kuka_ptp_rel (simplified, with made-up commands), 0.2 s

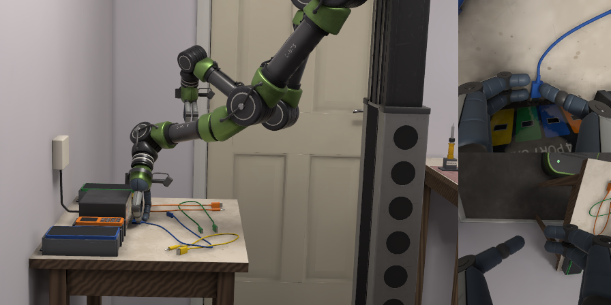R joints 29 9 113 -23 -101 -138, 443 -450 1012, -3 17 -98, -17 97 17, 25, tips 0 -22 129, 12 20 131, -12 20 131. L joints -31 31 45 -42 -98 -62, 561 34 823, 1 13 -99, 10 99 13, 12, tips 0 15 128, 12 -14 131, -12 -14 131. Torso joints 717. Base. Camera 394 1881 1347, -4 -98 -17, -100 3 3

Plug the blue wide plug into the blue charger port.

R: PTP_REL {A1 0.03, A2 0.14, A3 -0.29, A4 0.03, A5 0.08, A6 0.02}
R: GRIP(25.2)
L: PTP_REL {A1 1.60, A2 -1.48, A3 3.16, A4 3.37, A5 1.28, A6 -1.93}
L: GRIP(17.9)
L: SET_thumb({thumb_x 0.0, thumb_y 2.7, thumb_z 0.2})
L: SET_index({index_x 0.0, index_y -2.9, index_z 0.1})
L: SET_middle({middle_x 0.0, middle_y -2.9, middle_z 0.1})
